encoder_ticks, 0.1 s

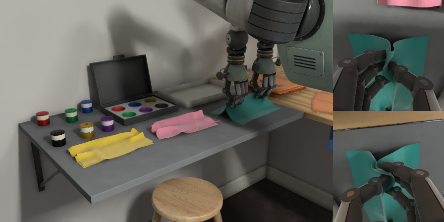R joints 109 41 -123 126 -66 0 -8, 414 -194 53, 0 0 -100, -100 0 0, 0, tips 0 -7 141, 23 -3 141, 0 10 147, -23 -5 144. L joints 105 3 -114 107 -63 8 13, 413 -36 54, -1 -1 -100, 100 -1 -1, 0, tips 0 8 144, 23 -9 142, 0 -9 148, -23 5 145. Torso joints 688. Base. Camera -402 887 479, 75 -56 -35, -60 -80 -1
3288,2509,653,3485,1302,2047,1955,0,0,-7,141,23,-3,141,0,10,147,-23,-5,144,3248,2079,746,3268,1334,2140,2192,0,0,8,144,23,-9,142,0,-9,148,-23,5,145,688,0,0,2048

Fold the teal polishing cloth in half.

3321,2519,670,3516,1280,2079,1978,0,0,7,134,23,-4,141,0,-6,141,-23,-11,140,3281,2087,764,3296,1328,2166,2215,0,0,-15,131,23,-9,142,0,10,141,-23,13,140,689,0,0,2048
